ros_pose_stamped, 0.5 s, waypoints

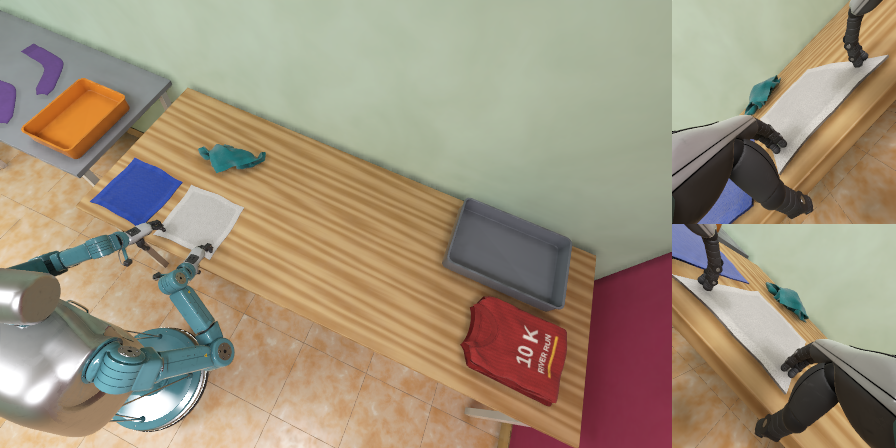R 491 -134 15, 18 2 -98, 98 12 18, 75, tips 15 2 125, 21 92 126, 4 92 125. L 490 87 15, 17 -3 -98, -98 13 -17, 75, tips 15 -2 124, 21 -92 125, 4 -92 126. Base. Camera 251 -697 1296, 43 11 -90, 40 -91 8
right_pose: {position: {x: 0.4907, y: -0.1339, z: 0.0151}, orientation: {x: 0.662, y: 0.744, z: 0.067, w: 0.059}}
right_gripper: {position: 0.0747}
right_thumb: {thumb_x: 0.0153, thumb_y: 0.0020, thumb_z: 0.1247}
right_index: {index_x: 0.0213, index_y: 0.0919, index_z: 0.1257}
right_middle: {middle_x: 0.0041, middle_y: 0.0916, middle_z: 0.1252}
left_pose: {position: {x: 0.4900, y: 0.0873, z: 0.0151}, orientation: {x: -0.658, y: 0.748, z: -0.067, w: 0.057}}
left_gripper: {position: 0.0751}
left_thumb: {thumb_x: 0.0151, thumb_y: -0.0016, thumb_z: 0.1244}
left_index: {index_x: 0.0210, index_y: -0.0917, index_z: 0.1254}
left_middle: {middle_x: 0.0043, middle_y: -0.0917, middle_z: 0.1256}
base: {forward: 0.0000, left: 0.0000, turn_left: 0.000}

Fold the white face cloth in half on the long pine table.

right_pose: {position: {x: 0.4905, y: -0.1335, z: 0.0075}, orientation: {x: 0.662, y: 0.745, z: 0.065, w: 0.055}}
right_gripper: {position: 0.0748}
right_thumb: {thumb_x: 0.0154, thumb_y: 0.0020, thumb_z: 0.1247}
right_index: {index_x: 0.0212, index_y: 0.0921, index_z: 0.1257}
right_middle: {middle_x: 0.0041, middle_y: 0.0918, middle_z: 0.1253}
left_pose: {position: {x: 0.4899, y: 0.0875, z: 0.0074}, orientation: {x: -0.658, y: 0.748, z: -0.067, w: 0.056}}
left_gripper: {position: 0.0746}
left_thumb: {thumb_x: 0.0153, thumb_y: -0.0022, thumb_z: 0.1244}
left_index: {index_x: 0.0209, index_y: -0.0919, index_z: 0.1254}
left_middle: {middle_x: 0.0043, middle_y: -0.0919, middle_z: 0.1256}
base: {forward: 0.0001, left: -0.0002, turn_left: 0.000}
